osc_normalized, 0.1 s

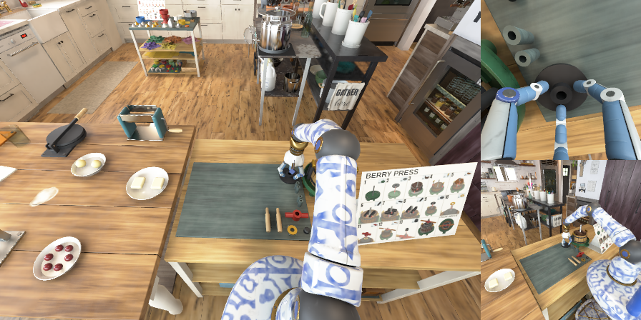R 640 -73 31, 0 0 -100, 71 70 0, 46, tips 0 -31 147, 27 16 147, -27 16 146. Base. Camera 20 153 795, 68 1 -74, 2 -100 0

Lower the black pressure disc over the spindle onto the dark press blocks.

[0.000, 0.000, 0.000, 0.000, 0.000, 0.000, 0.38, 0.000, 0.016, 0.000, -0.013, -0.007, 0.000, 0.010, -0.007, 0.000, 0.000, 0.000, 0.000]
